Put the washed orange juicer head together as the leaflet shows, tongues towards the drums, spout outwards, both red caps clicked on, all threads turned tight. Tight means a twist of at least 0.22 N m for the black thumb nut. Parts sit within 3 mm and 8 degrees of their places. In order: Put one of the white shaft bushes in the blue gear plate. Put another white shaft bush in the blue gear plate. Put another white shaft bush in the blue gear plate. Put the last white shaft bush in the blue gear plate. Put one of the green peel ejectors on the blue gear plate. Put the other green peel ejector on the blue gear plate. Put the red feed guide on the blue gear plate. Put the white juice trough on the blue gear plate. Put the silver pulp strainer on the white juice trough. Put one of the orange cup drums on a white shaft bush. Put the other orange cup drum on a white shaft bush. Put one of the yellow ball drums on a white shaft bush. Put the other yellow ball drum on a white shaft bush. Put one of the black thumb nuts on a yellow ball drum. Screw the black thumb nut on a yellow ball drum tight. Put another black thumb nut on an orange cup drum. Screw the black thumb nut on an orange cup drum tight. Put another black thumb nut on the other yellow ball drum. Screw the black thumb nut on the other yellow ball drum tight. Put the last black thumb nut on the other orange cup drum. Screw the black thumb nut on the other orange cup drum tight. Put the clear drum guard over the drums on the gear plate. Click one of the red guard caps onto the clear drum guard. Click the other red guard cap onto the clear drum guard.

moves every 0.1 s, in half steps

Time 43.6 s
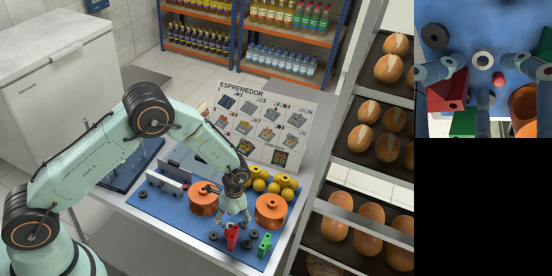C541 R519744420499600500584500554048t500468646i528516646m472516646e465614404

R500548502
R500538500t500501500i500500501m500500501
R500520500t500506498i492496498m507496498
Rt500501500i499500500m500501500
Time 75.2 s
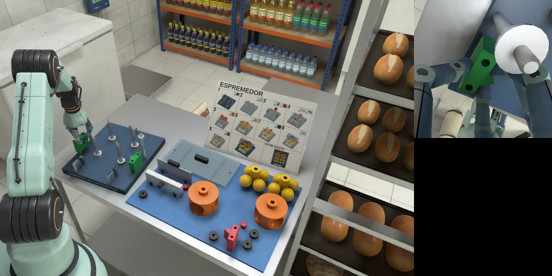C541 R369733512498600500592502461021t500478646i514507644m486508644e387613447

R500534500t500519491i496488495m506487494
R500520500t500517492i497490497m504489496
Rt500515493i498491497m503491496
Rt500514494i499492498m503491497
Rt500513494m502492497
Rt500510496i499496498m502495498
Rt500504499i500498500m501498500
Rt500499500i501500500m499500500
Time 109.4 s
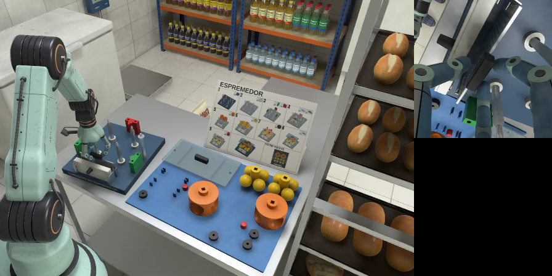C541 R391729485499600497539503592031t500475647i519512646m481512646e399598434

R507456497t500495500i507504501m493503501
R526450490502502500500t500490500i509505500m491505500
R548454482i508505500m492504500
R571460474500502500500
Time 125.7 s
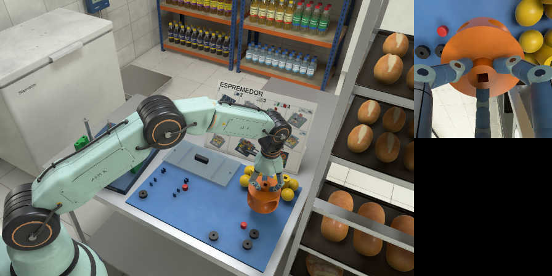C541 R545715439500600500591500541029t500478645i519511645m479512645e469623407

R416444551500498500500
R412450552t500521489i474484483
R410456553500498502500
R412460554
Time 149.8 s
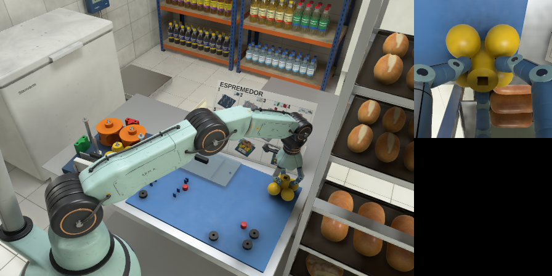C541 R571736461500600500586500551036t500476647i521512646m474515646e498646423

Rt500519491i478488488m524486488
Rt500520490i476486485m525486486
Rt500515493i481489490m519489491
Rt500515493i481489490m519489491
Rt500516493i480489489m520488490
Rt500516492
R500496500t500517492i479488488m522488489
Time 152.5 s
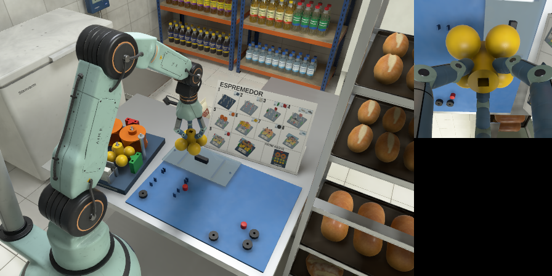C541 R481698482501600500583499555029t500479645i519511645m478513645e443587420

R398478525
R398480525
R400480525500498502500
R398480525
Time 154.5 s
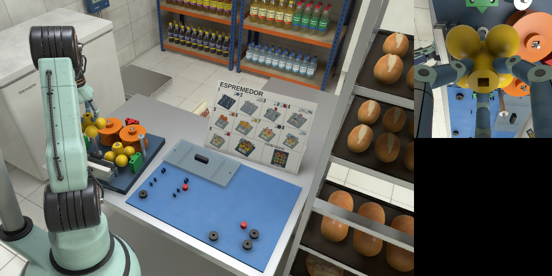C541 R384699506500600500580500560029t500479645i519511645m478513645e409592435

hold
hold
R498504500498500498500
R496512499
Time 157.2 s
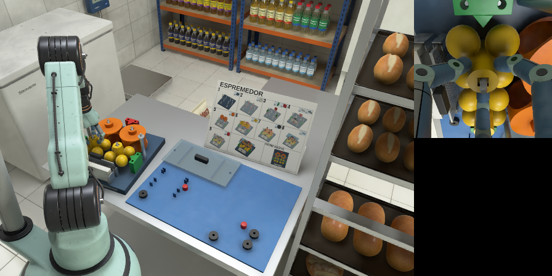C541 R384727505501600499580500560035t500476646i522511646m476514646e405604447

hold
Rt500496500i503502500
Rt500497500i502502500
R500496500t500497500
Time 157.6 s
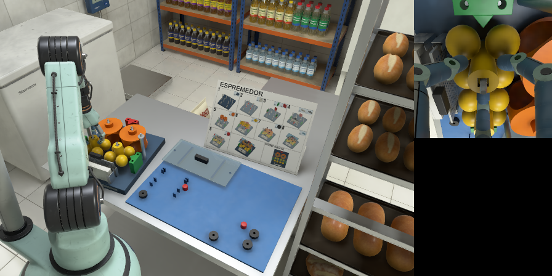C541 R384727505501600499580500560042t500471646i525514646m474515646e405604447

R500474500i502502501m500500501
R500454500500498498500t500497501i503502501m498501501
R505450497500482500500
R509452493500462500500t500498500
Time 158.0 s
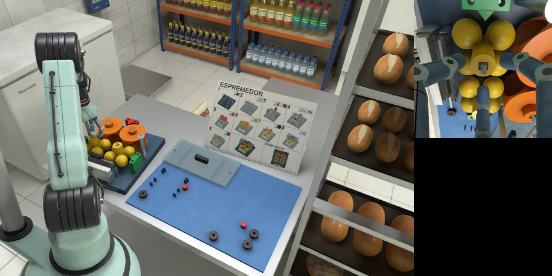C541 R384718505501600500574499568047t500468647i527515647m473516647e407600443

R517462485500448500500i501501500
R527472474500440500500
R541478464498436500500
R548482456498436500500
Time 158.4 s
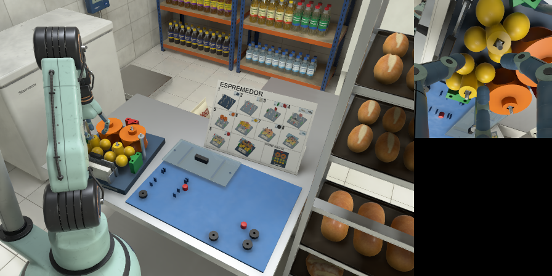C541 R391712499501600500536499593048t500468646i528516647m473516647e411594436

R557486449500436500500
R562490444500434500500
R567494439498436500500
R572498435498436500500
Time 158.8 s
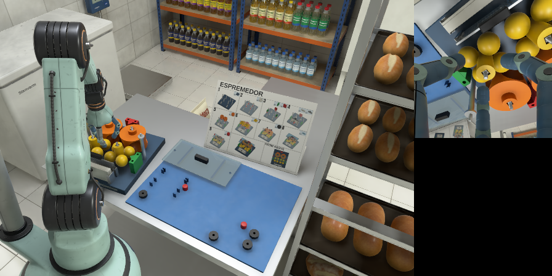C541 R406710486500600501487499599049t500468646i528516647m473516647e418586426

R572502433498436498500
R574506434498434498500
R572512435498436500500
R570518435498436500500
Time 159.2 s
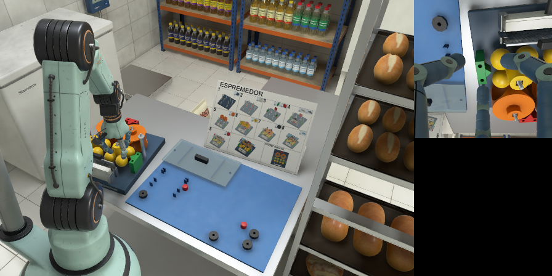C541 R422712471499600501442499581049t500468646i528516647m473516647e424582417

R565522440498436498500
R560524445498434498500
R551530454498434498500
R543534461500436498500
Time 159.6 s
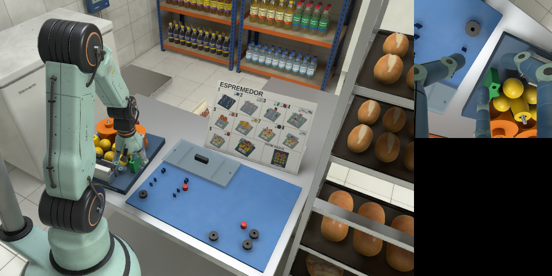C541 R434718459499600500410499543049t500468646i528516647m473516647e428581414

R531536471500442498500
R522536479498448498500
R514532490498456498500
R505524495500468500500
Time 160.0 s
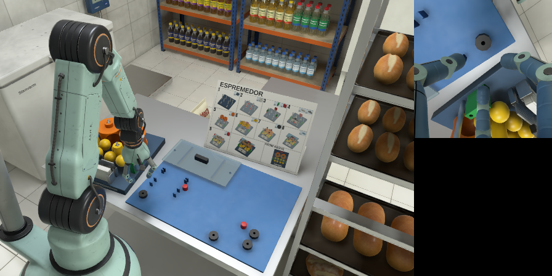C541 R438725456500600500400500508049t500468646i528516647m473516647e431583419

R500512498500484500500
hold
hold
hold
R502498500
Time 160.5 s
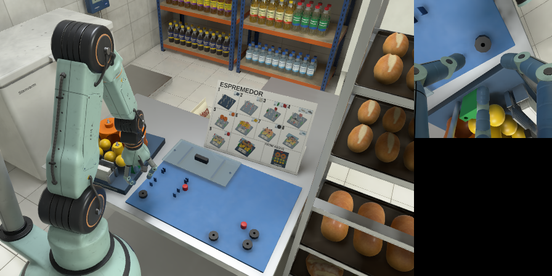C541 R438726456500600500400500504049t500468646i528516647m473516647e432584420

Re495508481
Re491516468
R498498498e490520462
Re491520460
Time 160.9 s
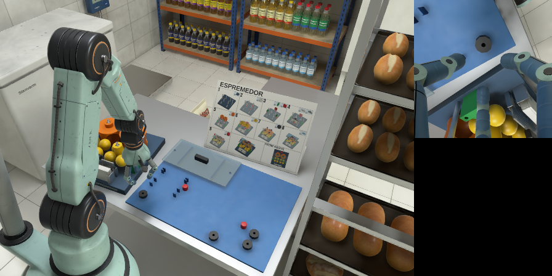C541 R438726455500600500400500504049t500468646i528516647m473516647e431587415

Re490522464
Re492522466
R500500500e492520474
R500502500e495514483
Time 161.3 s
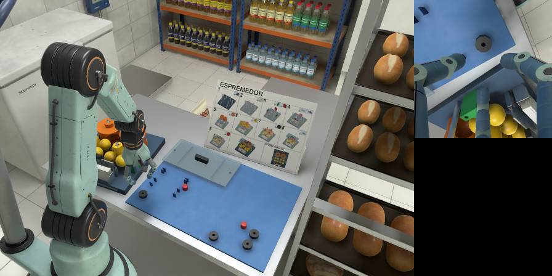C541 R438726456500600500400500504049t500468646i528516647m473516647e429592407

R500502500e497508491
hold
hold
R500520500500494500500
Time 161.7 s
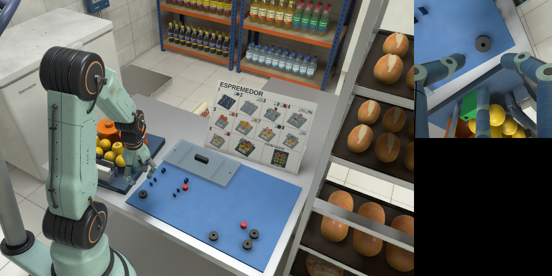C541 R438726456500600500400500504049t500468646i528516647m473516647e428592406

R500540500500490500500
R500552500500490500500
R498556500500492500500
R498548500500492500500
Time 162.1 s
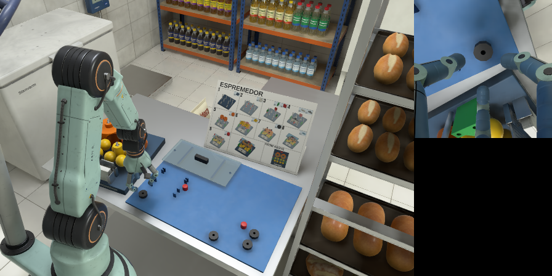C541 R438736456500600499400500497049t500468646i528516647m473516647e431597416

R500534500500492500500
R500518500
hold
hold
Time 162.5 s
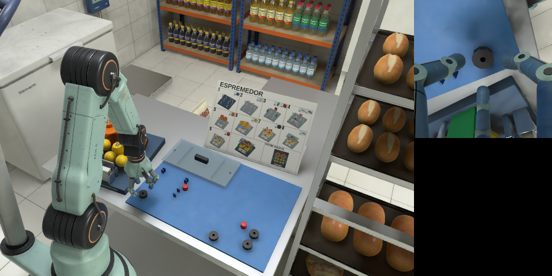C541 R438741456500600499400500493049t500468646i528516647m473516647e432599420

hold
R500522500
R500544500t500503500i497498500m502499500
R500546500t500506498i492495497m508495497
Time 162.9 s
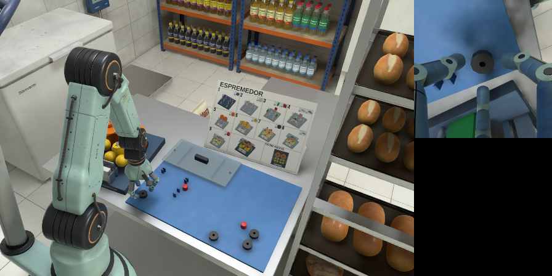C541 R438746456500600499400500493048t500468646i528516647m473516647e433602425

R500536500t500503500i498499500m502499500
R500520498t500508498i490494497m510494497
Rt500498501i502501501m498501501
Rt500498501
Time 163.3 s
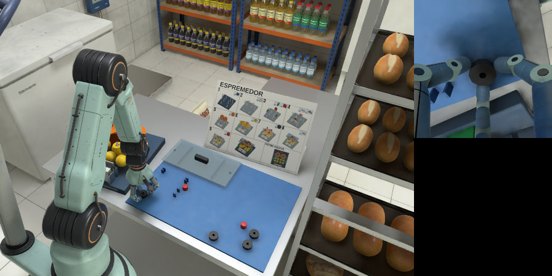C541 R438751455500600499400500493032t500475645i520512645m480512645e435605429

R500500500t500502502i499499502m501499502
Rt500504501i497499501m503499501
Rt500505500i496498500m504498500
Rt500505498i494497498m505497498
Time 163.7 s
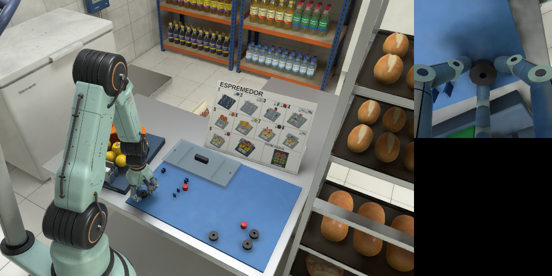C541 R438751455500600499400500493031t500476647i520512647m480512647e435605429

Rt500514494i483490492m516490492
Rt500522489i474485484m526485484
Rt500522489i473485483m527484483
Ri475486484m526485483
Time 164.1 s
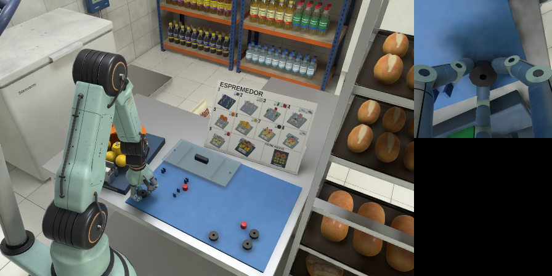C541 R438751455500600499400500493026t500479646i518510646m482511646e435605429

Rt500519491i476487485m525485484
Rm524486485
Rt500518491i477488486m524486486
R500498500500498500500t500520490i475487484m526484483
R498480502500490500500t500522489i473486482m528483481
R495460507500478500500i472485482
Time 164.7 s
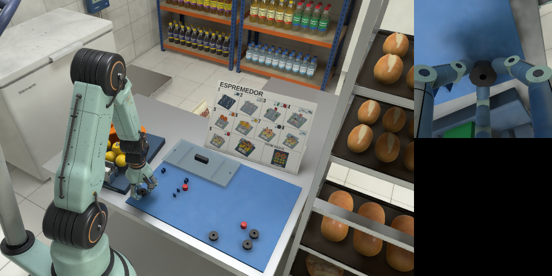C541 R438748456500600499401500488026t500479646i518510645m481511646e434604428

R486444520500464498500m529483481
R475432536500452500500i472486482
R465426549500450500500
R460428556500452500500
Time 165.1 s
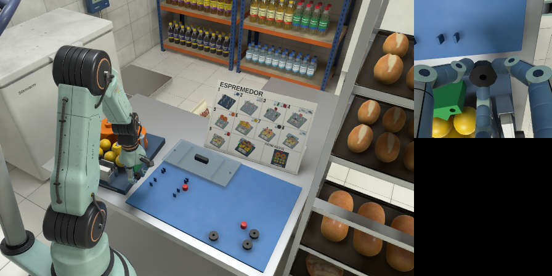C541 R432733464501600500411501454026t500479646i518510645m481511646e429598418

R455430561500454502500
R454434565500456502500
R454438567500456500500
R449442570500452500500
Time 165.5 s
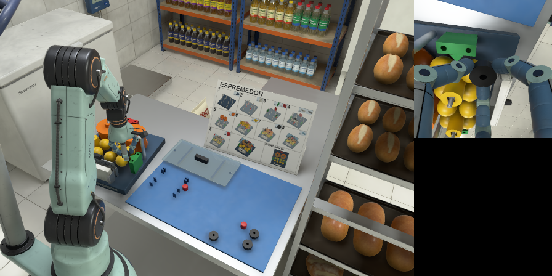C541 R422718479501600500432500426026t500479646i518510645m481511646e425596415

R449450572500448502500
R452460569500446502500
R460480554500446500500
R473500538502450500500
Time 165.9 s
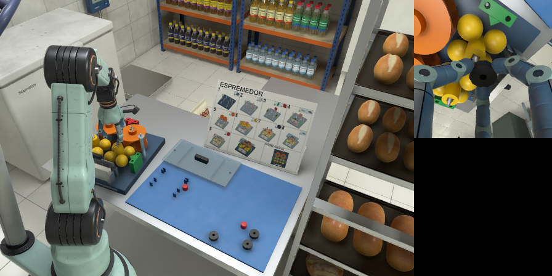C541 R412711492501600499467500406026t500479646i518510645m481511646e422598421

R486514522502464502500
R494518509500478502500
R500514502500488500500
hold
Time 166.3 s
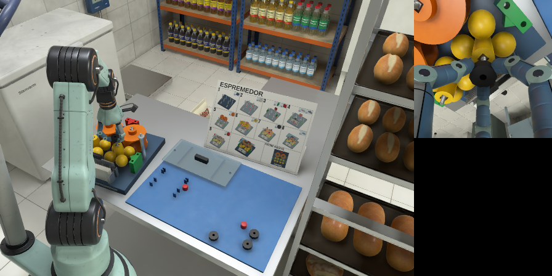C541 R411714494500600499482499402026t500479646i518510645m481511646e421600425

hold
hold
R502506502
R502512502
